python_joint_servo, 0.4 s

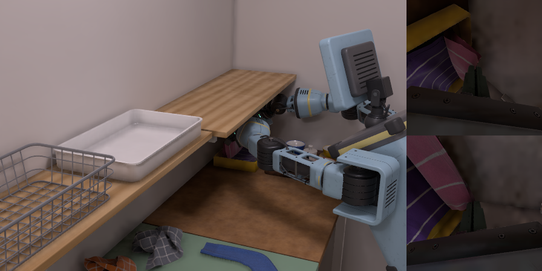R joints 136 24 -117 48 -88 32 -63, 854 -273 118, 79 8 -61, 61 5 79, 2. L joints 123 -4 -87 42 -115 40 -46, 795 -86 114, 71 -40 -58, 63 0 78, 2. Torso joints 295. Base. Camera -447 1553 842, 61 -72 -33, -76 -65 0
right.servo_j([2.370, 0.421, -2.044, 0.835, -1.537, 0.553, -1.092])
right.gripper.move(0.002)
left.servo_j([2.150, -0.077, -1.510, 0.728, -2.004, 0.699, -0.798])
left.gripper.move(0.002)
torso.move(0.295)
base.move(0.000, 0.000, 0.000)

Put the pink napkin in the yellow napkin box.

right.servo_j([2.363, 0.453, -2.011, 0.860, -1.441, 0.710, -1.212])
right.gripper.move(0.003)
left.servo_j([2.137, -0.089, -1.494, 0.753, -1.928, 0.831, -0.770])
left.gripper.move(0.003)
